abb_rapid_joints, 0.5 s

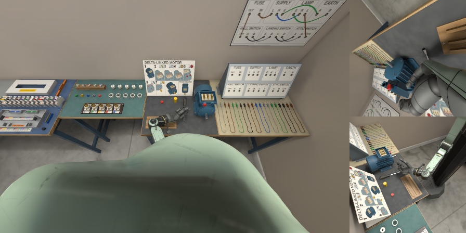R joints -41 4 77 -82 -78 -74, 566 82 164, 64 -62 45, 44 -18 -88, 21, tips 20 28 149, 20 84 150, 8 53 89, -13 49 79. Torso joints 752. Base. Camera 92 21 914, 46 15 -88, 31 -95 0
MoveAbsJ [-41.3,3.9,77.1,-81.8,-77.9,-73.7], vmax, fine, tool0;
g_MoveTo 21.3;
Set_thumb [19.8,28.0,148.6];
Set_index [19.6,84.3,150.3];
Set_middle [8.2,52.6,89.1];
Set_ring [-13.5,48.8,79.3];
Set_torso [751.7];
Set_base [0.0,0.0,0.0];

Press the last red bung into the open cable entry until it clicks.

MoveAbsJ [-42.6,8.4,77.4,-72.5,-78.9,-59.5], vmax, fine, tool0;
g_MoveTo 21.1;
Set_thumb [19.7,28.1,148.6];
Set_index [19.4,84.0,150.3];
Set_middle [8.1,52.6,89.3];
Set_ring [-13.5,48.9,78.6];
Set_base [0.2,0.0,0.0];
